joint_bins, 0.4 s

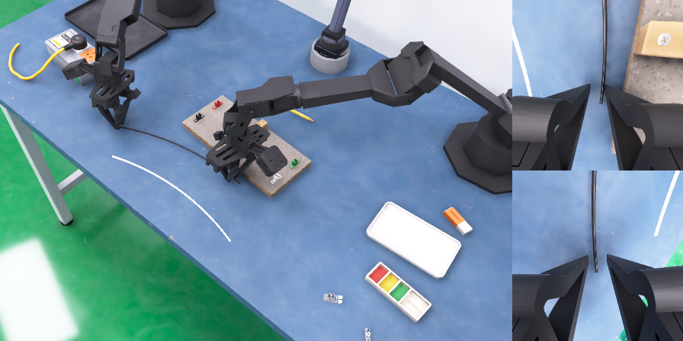R joints 23 24 100 0 39 91, 502 -280 15, 26 12 -96, 89 36 29, 22. L joints 49 54 44 -6 75 132, 469 30 14, 16 -3 -99, -98 14 -16, 18. Camera 998 430 911, -51 -33 -80, -57 82 3

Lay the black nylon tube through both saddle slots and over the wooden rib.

128 128 129 129 127 127 11 129 128 128 128 130 128 0
